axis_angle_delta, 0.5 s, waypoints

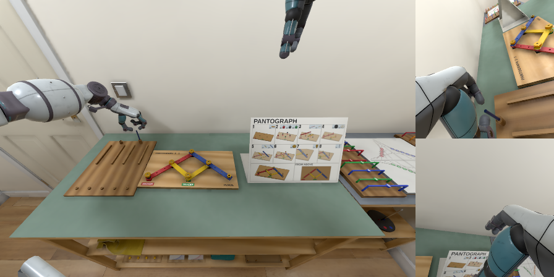R 688 -14 529, 0 0 -100, 99 -11 0, 119, tips 21 -14 152, 30 130 154, 6 130 155. L 674 645 104, -1 -2 -100, -63 78 0, 13, tips 24 -34 133, 26 -82 135, 9 -55 92. Base. Camera 208 30 573, 73 27 -63, 35 -94 0

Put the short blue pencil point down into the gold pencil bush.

right position: 0.1 0.0 -0.1; rotation: 0.29 -0.27 0.92 0.2; thumb: 0.0 0.0 0.0; index: 0.0 0.0 0.0; middle: 0.0 0.0 0.0
left position: 0.0 -0.3 -2.1; rotation: -0.43 0.90 0.01 3.0; gripper: 1.0; thumb: 0.0 -0.2 0.0; index: 0.0 0.3 0.0; middle: 0.0 0.0 0.0
base: 0.0 0.0 0.0
